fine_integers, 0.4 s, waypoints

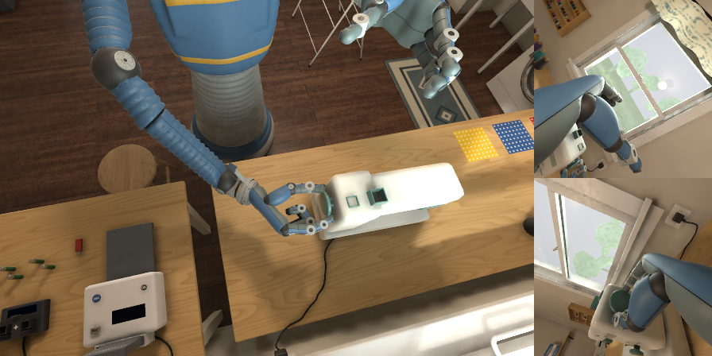R 859 179 1007, 3 98 19, 100 -2 -7, 42, tips 25 28 198, 26 119 199, 11 72 102, -19 69 90. L 689 273 1386, 79 -61 5, -61 -79 0, 154, tips 26 17 196, 37 -167 199, 7 -168 200, -22 -169 194. Camera 998 -55 1722, -33 12 -94, 22 97 5
85904,17920,100709,-11180,-10083,-12608,4181,2475,2760,19757,2630,11876,19950,1104,7187,10159,-1863,6870,9046,68885,27267,138623,17938,-6178,18815,15360,2644,1728,19639,3711,-16703,19851,703,-16764,19956,-2207,-16858,19365

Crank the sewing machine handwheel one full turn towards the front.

85851,17939,100836,-10812,-10665,-13243,2650,2895,4354,19558,2829,10521,19756,1107,7131,10219,-1861,6874,9036,68868,27231,138640,17910,-6208,18842,15360,2642,1727,19639,3711,-16702,19851,703,-16764,19956,-2208,-16858,19365
